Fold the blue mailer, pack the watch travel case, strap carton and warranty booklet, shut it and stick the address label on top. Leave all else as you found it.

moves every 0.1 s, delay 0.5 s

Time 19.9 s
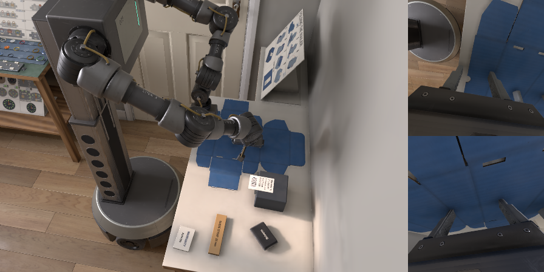C550 R547790483509586550401500516099e494698423 L502788502508600499598492483058e519687550

L504510494
L506511495
L508509497
L511506498
L513503498
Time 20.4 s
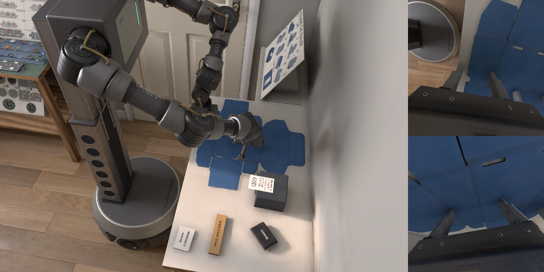C550 R547790483508586550401500516099e494698423 L503788502508600499598492483058e519687550

L513499498
L510495499
R499511500 L509490498
L510487498499499498500
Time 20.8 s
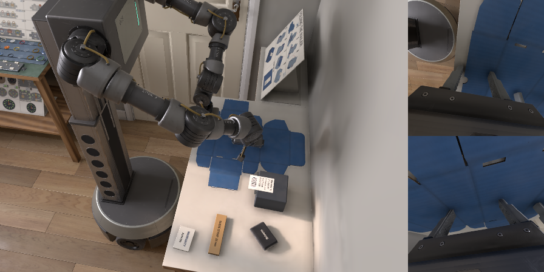C550 R547790483508586550401500516099e494698423 L504791501508600499598492483058e518689549

L512484497
L514481497499499497500
L518480496499499495500
L522481495499499493500e506481498
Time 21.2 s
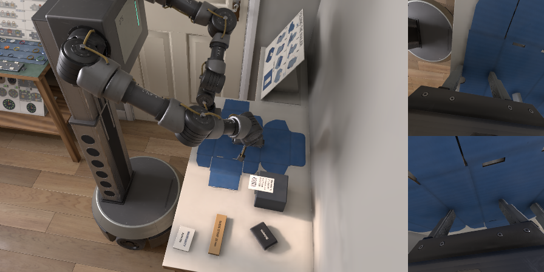C550 R548790483509586550401500517100e494698424 L506791500506600499598494483059e519688549

R498510500 L526483495498499492500
L530486494498499490500
L533492494498499490500
L533498494498500490500
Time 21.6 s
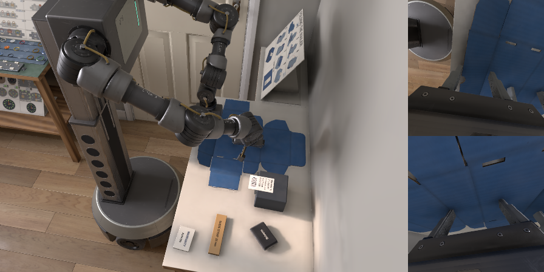C550 R548790483509586550401500517100e494698424 L507785500507600499598493483059e520684550

L535505494498499489500
L534511494498499488500
R498509500 L531518495497499488500
L525522496498500489500
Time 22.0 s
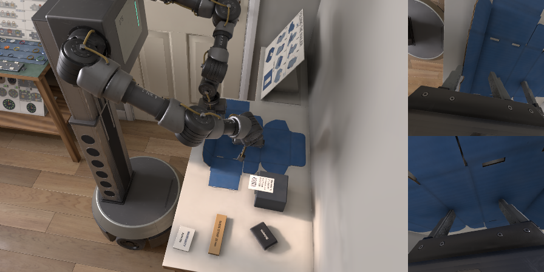C550 R548790483509586550401500517100e495698424 L513777499513599498598487483060e523677550

L514520497499500492500e496510494
L509507498e498502495
hold
L501500500
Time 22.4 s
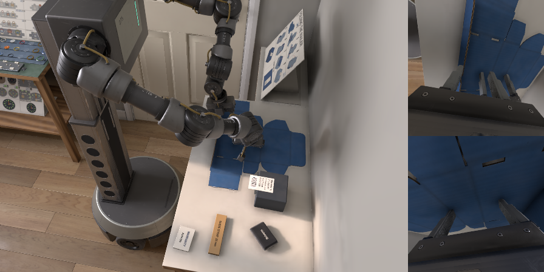C550 R548790483509586550401500517100e495698424 L526773497526596496595473484057e523674550

L492495502501500504500
L480490505502500509489
L467484516502500512500
L460482528501500511486
